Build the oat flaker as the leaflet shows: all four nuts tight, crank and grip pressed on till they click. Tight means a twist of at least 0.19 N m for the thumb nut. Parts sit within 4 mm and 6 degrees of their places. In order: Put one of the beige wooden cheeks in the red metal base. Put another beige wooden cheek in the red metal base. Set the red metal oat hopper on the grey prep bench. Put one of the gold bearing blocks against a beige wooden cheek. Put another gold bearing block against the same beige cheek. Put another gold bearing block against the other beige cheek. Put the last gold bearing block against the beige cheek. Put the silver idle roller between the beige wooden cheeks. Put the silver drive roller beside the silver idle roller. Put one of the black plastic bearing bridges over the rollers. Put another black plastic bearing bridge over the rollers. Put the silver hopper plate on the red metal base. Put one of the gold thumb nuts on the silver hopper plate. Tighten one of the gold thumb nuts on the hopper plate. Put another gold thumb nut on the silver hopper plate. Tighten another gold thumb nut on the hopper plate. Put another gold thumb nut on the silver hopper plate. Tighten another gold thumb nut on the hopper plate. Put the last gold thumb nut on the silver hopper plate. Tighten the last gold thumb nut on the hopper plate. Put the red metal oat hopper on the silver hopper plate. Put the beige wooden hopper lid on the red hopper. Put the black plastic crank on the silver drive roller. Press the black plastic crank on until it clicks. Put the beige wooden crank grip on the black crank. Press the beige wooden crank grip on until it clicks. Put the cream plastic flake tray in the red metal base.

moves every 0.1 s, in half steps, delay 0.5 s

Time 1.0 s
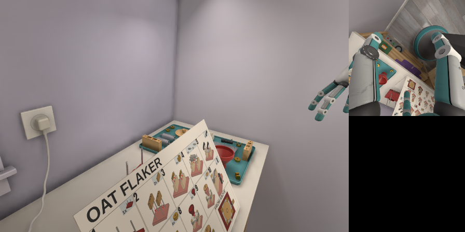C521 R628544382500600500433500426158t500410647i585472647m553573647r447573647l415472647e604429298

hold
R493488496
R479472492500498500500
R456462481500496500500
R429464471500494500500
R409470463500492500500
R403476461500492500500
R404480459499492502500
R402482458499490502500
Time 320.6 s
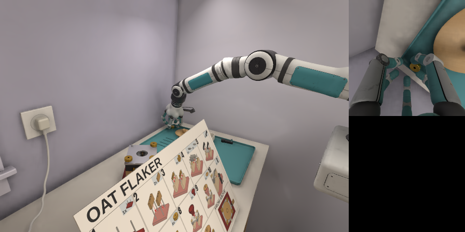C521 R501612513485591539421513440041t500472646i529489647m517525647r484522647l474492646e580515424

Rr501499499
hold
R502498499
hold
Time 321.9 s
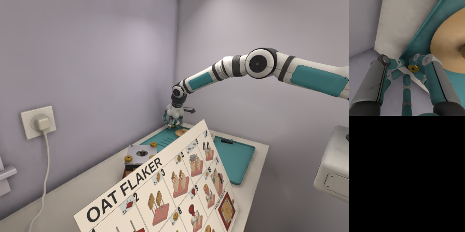C521 R502612512485591539421513440032t500477645i524489646m514524646r488516644l479493645e580513424

R470444416493470494500
R469454408493464494500
R469460406492460493500
R468464403491456495500
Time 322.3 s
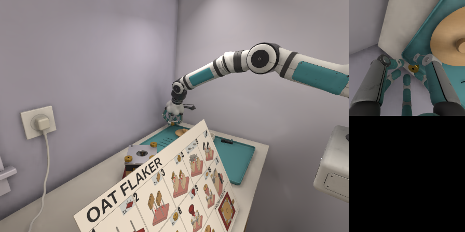C521 R500603509484591538424513436032t500477645i524489646m514524646r488516644l479493645e581506422

R467466405490454497500
R466466403492452498500
R466468403494448498500
R468470403494448500500
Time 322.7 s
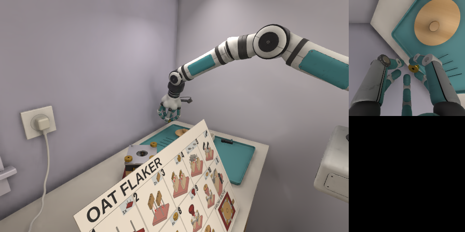C521 R493593489480594529444513418032t500477645i524489646m514524646r488516644l479493644e580494414

R468472403493448502500
R468472403494448505500
R466472403496448507500
R466474403496450507500
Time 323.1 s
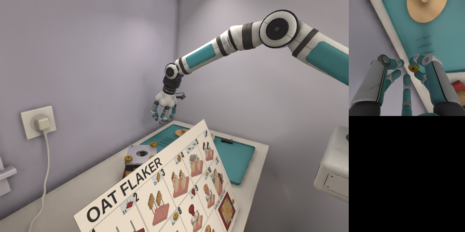C521 R484586465473595514482509402032t500477645i524489646m514524646r488517644l479493644e580486407

R466474403497452510500
R466476401499454510500
R468480401499458510500
R466484403499462510500
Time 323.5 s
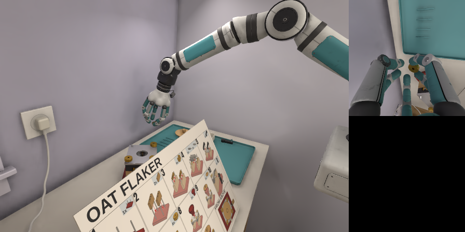C521 R476581444467595499519506402032t500477645i524489645m514524646r488517644l479493644e580482400

R467496405499468510500
R471510414499474510500
R485524446498484506500
R495530480499492504500
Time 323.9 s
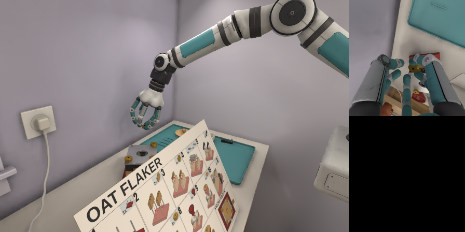C521 R468576422463592487550508414032t500477645i524489645m514524646r488517644l479493644e579479394

R501522496
hold
hold
hold
